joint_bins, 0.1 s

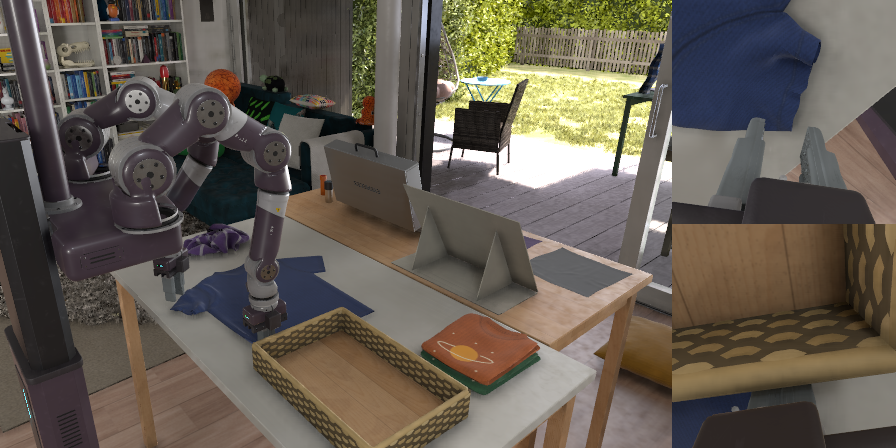R joints 6 53 61 79 0 -13 83, 293 -215 814, 0 0 -100, -100 -1 0, 4. L joints -27 61 41 112 0 -33 -30, 204 116 853, -1 0 -100, -84 -54 1, 31. Torso joints 886. Base. Camera -280 -1199 1602, 58 72 -38, 78 -63 0

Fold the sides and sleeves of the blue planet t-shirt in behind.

128 128 128 128 128 128 128 17 127 134 128 122 128 129 129 83 128 128 128 128
